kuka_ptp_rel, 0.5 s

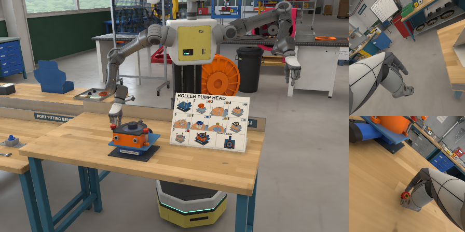R joints -49 48 11 114 -157 36 -137, 216 -526 868, 0 0 -100, 87 -50 0, 11, tips 16 32 134, 17 71 135, 7 48 68, -11 46 61. L joints 4 111 -36 131 40 -29 72, 485 477 1160, 0 -1 -100, -100 0 0, 24, tips 14 -23 134, 16 -79 135, 7 -47 80, -11 -44 72. Torso joints 918. Base. Camera 2111 -485 1638, -92 16 -35, 18 98 -2

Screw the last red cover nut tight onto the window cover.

R: PTP_REL {A1 -0.31, A2 0.32, A3 0.44, A4 0.68, A5 0.31, A6 0.48, A7 0.16}
R: GRIP(0.0)
R: SET_thumb({thumb_x 0.0, thumb_y -0.2, thumb_z 1.0})
L: GRIP(24.2)
